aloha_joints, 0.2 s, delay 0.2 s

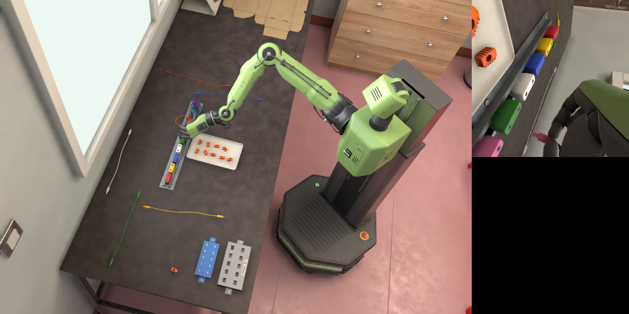R joints -37 116 103 -39 57, 559 -551 87, 35 -80 -48, 91 41 -1, 0, tips 18 38 106, 19 56 108, 7 45 62, -10 43 55. Torso joints 497. Base. Camera 1145 427 1669, -37 -39 -84, -80 60 7
[-0.654, 2.024, 1.799, -0.687, 0.991, 0.00, 0.018, 0.038, 0.106, 0.019, 0.056, 0.108, 0.007, 0.045, 0.062, -0.010, 0.043, 0.055, 0.497, 0.000, 0.000, 0.000]

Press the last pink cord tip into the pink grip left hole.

[-0.768, 2.107, 1.870, -1.050, 1.083, 0.00, 0.019, 0.045, 0.102, 0.020, 0.050, 0.105, 0.007, 0.045, 0.063, -0.010, 0.043, 0.056, 0.497, 0.000, 0.000, 0.001]
